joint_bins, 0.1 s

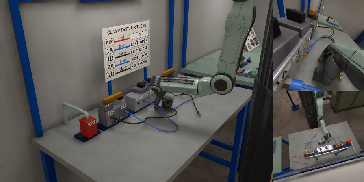R joints 24 -1 86 -40 -86 120, 393 -300 -1, 21 -21 -95, -70 -71 0, 11, tips 22 35 129, 23 77 130, 8 53 86, -13 48 78. Torso joints 829. Base. Camera 407 1104 689, 9 -92 -38, -100 -8 -2

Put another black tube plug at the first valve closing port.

128 128 128 128 128 128 24 128 128 128 128 128 128 128 128 128 128 128 128 128 128 128 128
